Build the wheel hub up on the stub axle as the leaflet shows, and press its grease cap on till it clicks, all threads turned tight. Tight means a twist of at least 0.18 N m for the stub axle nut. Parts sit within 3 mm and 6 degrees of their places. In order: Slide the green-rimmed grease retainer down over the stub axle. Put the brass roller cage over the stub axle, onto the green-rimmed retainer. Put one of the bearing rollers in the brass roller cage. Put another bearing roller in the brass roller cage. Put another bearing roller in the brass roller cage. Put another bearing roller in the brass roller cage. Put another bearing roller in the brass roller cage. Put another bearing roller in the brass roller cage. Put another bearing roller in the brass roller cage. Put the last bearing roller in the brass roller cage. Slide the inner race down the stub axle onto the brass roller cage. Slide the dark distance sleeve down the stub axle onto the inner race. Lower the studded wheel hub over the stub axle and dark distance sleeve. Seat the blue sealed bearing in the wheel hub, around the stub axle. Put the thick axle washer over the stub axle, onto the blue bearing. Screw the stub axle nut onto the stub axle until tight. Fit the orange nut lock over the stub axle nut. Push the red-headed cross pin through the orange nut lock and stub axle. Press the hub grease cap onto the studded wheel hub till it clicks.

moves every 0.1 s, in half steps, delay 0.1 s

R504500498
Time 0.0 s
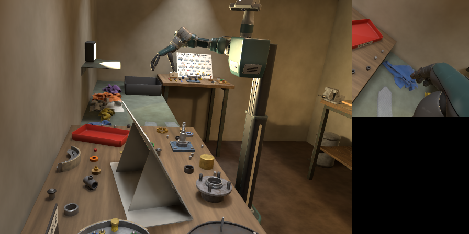C517 R489558667500600500402500483096t515488623i521606624m504606625r487607622l472604602e513518754

Rm500498500
Ri498500500m500481499r500489501l500498501
Ri496500500m500456485r500458494l502476507
Ri495500500m502446462r502437467l506446496
Rm502461457r503451448l507440468
Ri498500500m502484471l505464455
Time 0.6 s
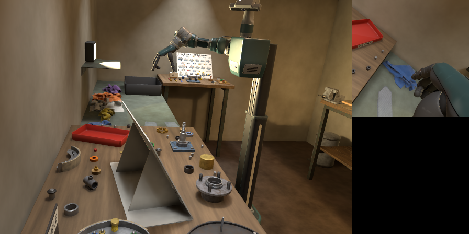C517 R489558667500600500402500483080t515488623i517606624m504559608r488560612l474574609e513518755

Rl501490466
Rm500499494l500501485
Rm500500495r500500498l501500496
Rr500501496l500501497
R505502498499498498500r500501496l500500499
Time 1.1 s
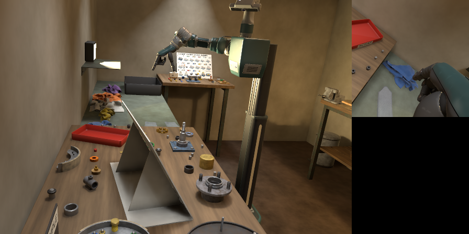C517 R489558667500600500402500483072t515488623i515606624m506543576r490539570l479538561e513518755

R511506495498498495500l500501499
R515510495498496490500e501504508
R522514495496494486500e503498512
R528518494494492483500e504502514
R536522492490490478500e506506517
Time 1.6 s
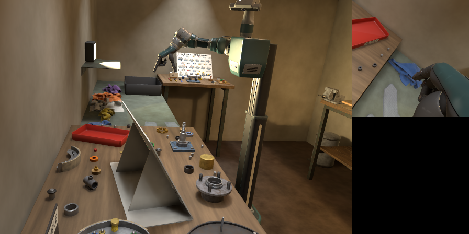C517 R491560666507600498402506480072t515488623i515606624m506544574r490540566l479539560e513518756

R542524490488490474500e506506524
R548522489485490472500e507504521
R554520489483490466500e508510523
R560516486479490463500
R566512486476490461500
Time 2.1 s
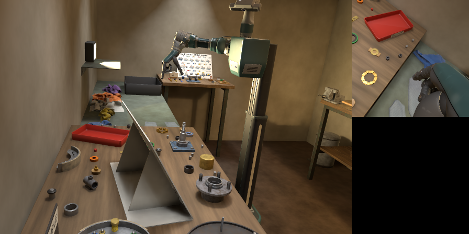C517 R503565664530595489408526469072t515488623i515606624m506544574r490540566l479539560e515519761

R568504485474492457500
R567494483470496454500
R565482479465502452500
R561472479462506449500e517458543
R550460480459510448500e519440546
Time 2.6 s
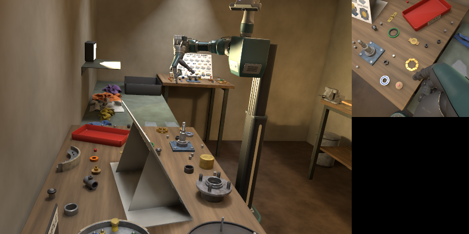C517 R521565659564571470425549456072t515488623i515606624m506544574r490540566l479539560e518530767

R531446482457520449500e522468545
R520442482458524446500e523510540
R499436487456532447500
R476434491457538445500e527514540
R456438500459546444500e529504540
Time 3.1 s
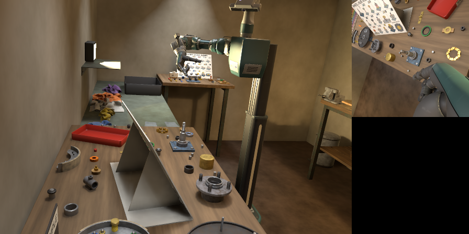C517 R528549654577520439442561446072t515488623i515606624m506544574r490540566l479539560e523525778

R433446508463554447500e531500543
R416464523467560447500e533514540
R399478539473566444500e537512543
R390502554479570444500e537512538
R387530571487572442500
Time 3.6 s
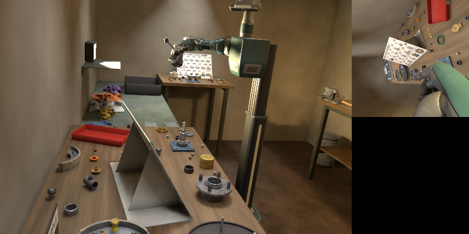C517 R508535657535467412448571452072t515488623i515606624m506544574r490540566l479539560e531526788

R390552587496574443500e539506537
R403578601501574440500e541508538
R422600614507572438500e542508534
R445610621511570436500e537500529
R468614618510566430500e535502528
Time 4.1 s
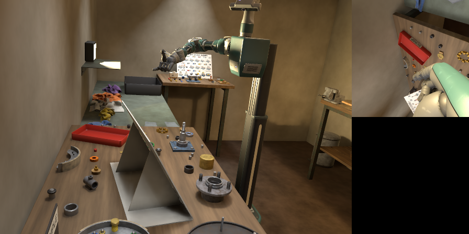C517 R478551681457466416468592479072t515488623i515606624m506544574r490540566l479539560e541528798

R484602606504564426500e524500520
R498584589492562425500e516498510
R507566569481562425500e509502505
R513550549473562426500
R522538534472560427500
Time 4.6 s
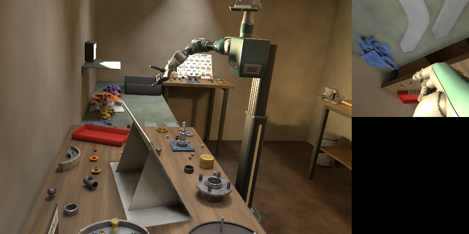C517 R472577709411511455522596481072t515488623i515606624m506544574r490540566l479539560e547528802

R530528522471558430500
R539520513474556433500
R545516508476552436500
R551508501478548437500
R553502496482544440500
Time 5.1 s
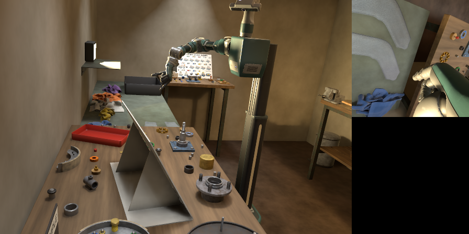C517 R480587717420559492552561440072t515488623i515606624m506544574r490540566l479539560e546528801

R553494491483540444500
R552490490484536446500e499510498
R550484489488532448500e500510500
R547482488490526454500e497502497
R544478485492522458500e497500499
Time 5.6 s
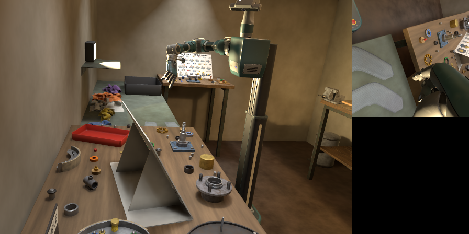C517 R494587716458591503548525416072t515488623i515606624m506544574r490540566l479539560e545529801

R540478486493520461500
R534476489494516468500
R530478489494514472500
R525480491496510477500
R521484493498508481500
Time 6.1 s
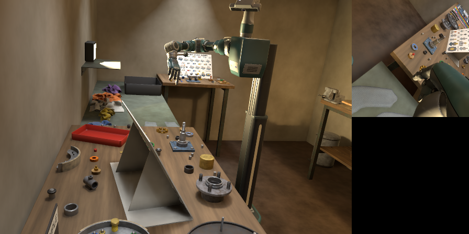C517 R505582713489599501537505407072t515488623i515606624m506544574r490540566l479539560e544528800

R515488493498506486500
R509492496
R505496498
R504498498500500500500
hold
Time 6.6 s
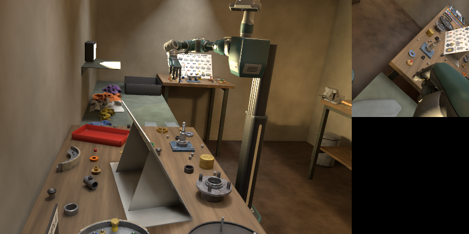C517 R508579712500600500533500406072t515488623i515606624m506544574r490540566l479539560e544528800

hold
hold
hold
R505500496
R506500495
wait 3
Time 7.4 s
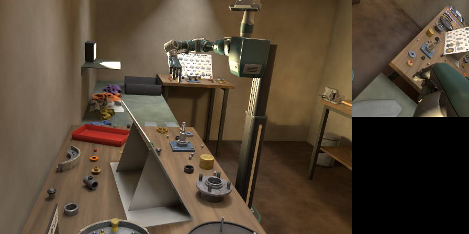C517 R509579712500600500533500406072t515488623i515606624m506544574r490540566l479539560e544528800

B501503500
B502511500
B503521500
B505532500
B507542501
B508551501
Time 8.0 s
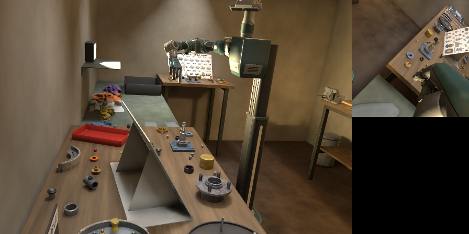C517 R509579705500600500533500406072t515488623i515606624m506544574r490540566l479539560e544528792

B509557500
B510562500
B511566500
B511570501
B512571500
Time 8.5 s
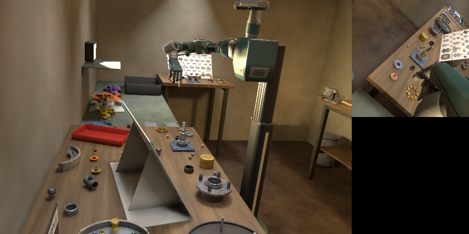C517 R509579674500600500534500406072t515488623i515606624m506544574r490540566l479539560e544528762

B512571500
B512569500
B511566501
R503498501 B510561501
B508554500
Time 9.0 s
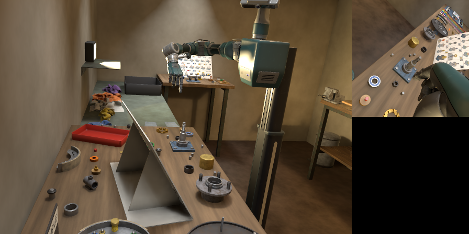C517 R509579637500600500534500406072t515488623i515606624m506544574r490540566l479539560e545528726

B507547500
B506538500
B505529500
B504519500
B502510500
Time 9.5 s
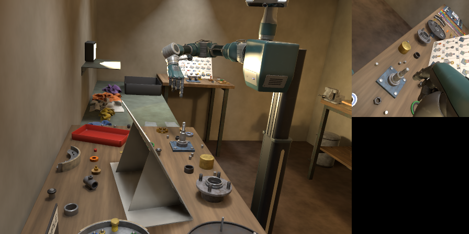C517 R510579614500600500534500406072t515488623i515606624m506544574r490540566l479539560e546528703

B504506500
B511512501
B522523501
B531534502
B538542502
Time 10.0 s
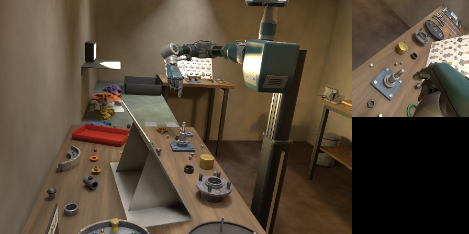C517 R507579609500600499534499406072t515488623i515606624m506544574r490540566l479539560e542528695

B543547503
B544548502
B542546502
B538541502
R508498503500500500500 B532534502
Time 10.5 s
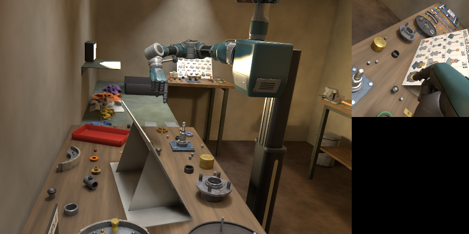C517 R490579579500600500535500406072t515488623i515606624m506544574r490540566l479539560e524528668

B523525501
B513515500
hold
hold
hold
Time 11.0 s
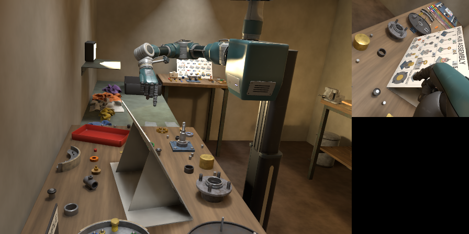C517 R482579565500600500535500406072t515488623i515606624m506544574r490540566l479539560e516528655

hold
hold
R499500492
hold
hold
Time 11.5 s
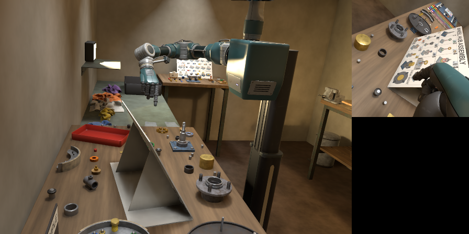C517 R482579566500600500535500406072t515488623i515606624m506544574r490540566l479539560e516528654

hold
hold
R502524499t500502500i500499500
R502550499t500507502i500493502
R501574502t500512501i500488501
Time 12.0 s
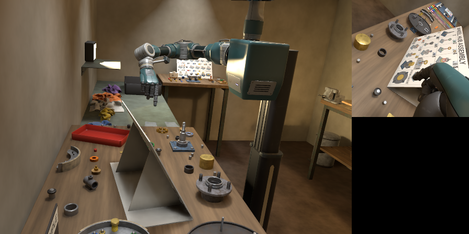C517 R482580566500600500535500406071t515488623i515605624m506544574r490540566l479539560e516529654

R501586502t500513500i500485497
R500600504t500511496i500488494
R500608504t500509491i500489486e496532491
R500608504t501512484i501489486e496530491
R501598502t501510486i501490490
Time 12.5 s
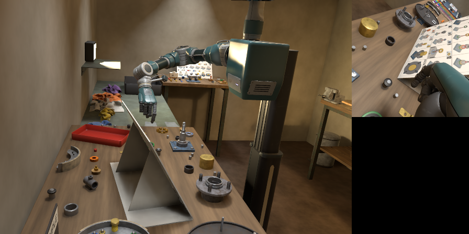C517 R481604567500600500535500406042t515507620i515583618m506544574r490540566l479539560e515536653

R501586502t500511491i501490496
R501574502t501510497i501494499
R501558502t501505499i501495500
R502546499t500501500i500496500
R502526499t499500500i500497500
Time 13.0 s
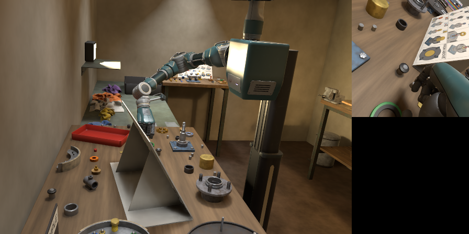C517 R481626568500600500535500406018t517523607i517570608m506544574r490540566l479539560e514545649

Rt500501500
Rt501504500
Rt500502499i500497499
Rt500506498i501493497m500500498r500501498l500500498
Rt500500499i500499500m500500501r499500500l500499500
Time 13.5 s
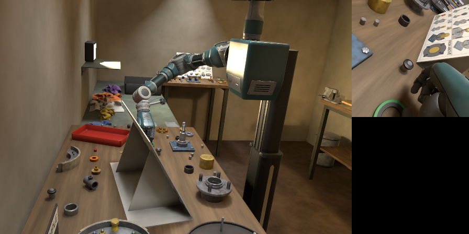C517 R481629569500600500535500406014t517526606i517566608m506543574r490540566l479539560e514546649

Rt500501501i499503501m500500501r500500501l500500501
R502498499r500500501l500500501
hold
hold
hold
R502512499
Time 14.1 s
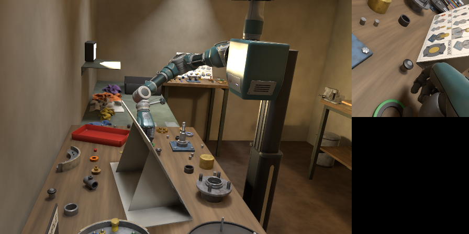C517 R481629569500600500535500406012t517528607i517567608m506543574r490540566l478539560e514546649

R502524499
R504532498
R504530500e494508492
R504526500
R502520499
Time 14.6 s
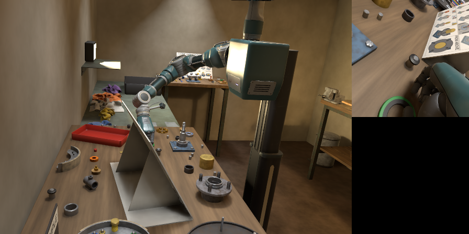C517 R481635569500600500535500406012t517528607i517567608m506543574r490540566l478539560e513548647

R504518498
R504514498
hold
hold
R502500499t500503500i500497500
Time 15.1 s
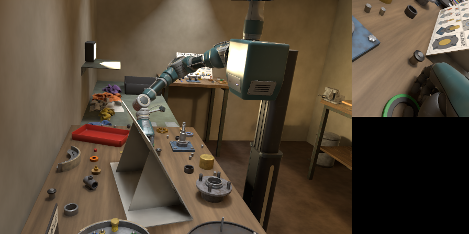C517 R481639569500600500535500406012t517528607i517567607m506543574r490540566l478539560e513550646

Rt501505500i501495500
hold
Ri500495500
Ri500495500
Rt500501500i500495500
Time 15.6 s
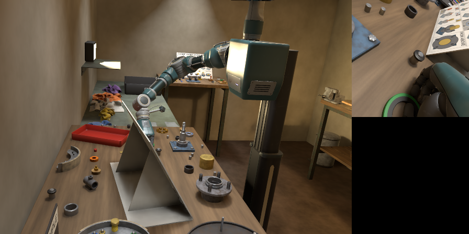C517 R481639569500600500535500406005t518533607i518561608m506543574r490540566l478539560e513550646

Rt500502500i501495500
Rt500501500i500499500
Rt500501499i500499499m500500499r500500499l500500499
Rt500504497i500497497m500500497r500500497l501500497
Rt500505497i501495497
Rm500500497r500500497l501501497
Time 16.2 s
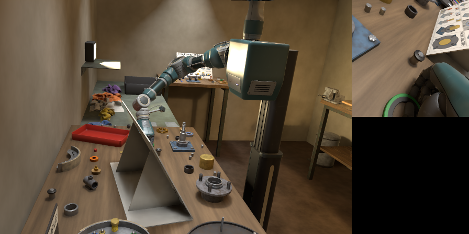C517 R481639569500600500535500406002t518534606i518558607m506543572r490540564l479539558e513550646

Rt501505498i501494498m500500497r500500497
Rm500500497r500500497l500500498
Rt501506498m500500497r500500497l500500498
R501496497t500506497m500500497r500500497l500500498
R502486499
